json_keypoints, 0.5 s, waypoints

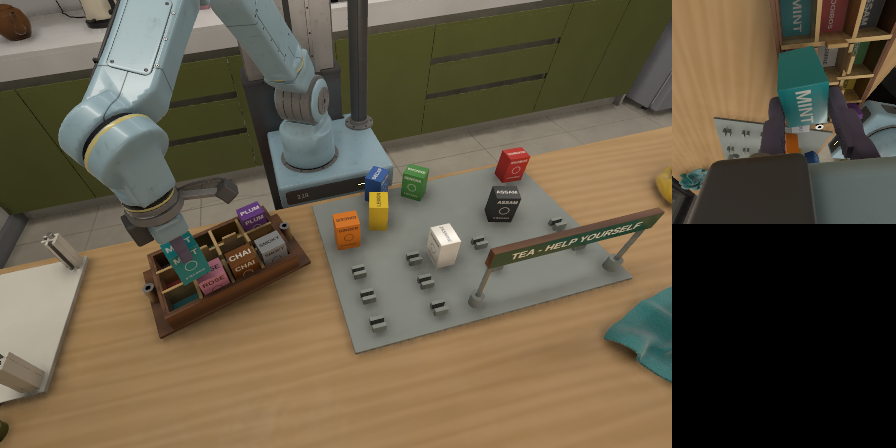R 521 -262 162, -1 -1 -100, -91 -41 1, 37. Base. Camera 899 -95 555, -68 12 -72, 24 97 -6
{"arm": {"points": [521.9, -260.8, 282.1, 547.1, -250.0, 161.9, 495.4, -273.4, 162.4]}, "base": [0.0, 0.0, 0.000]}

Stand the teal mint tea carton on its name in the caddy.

{"arm": {"points": [530.5, -300.8, 255.2, 555.1, -293.4, 135.0, 504.1, -309.5, 135.5]}}
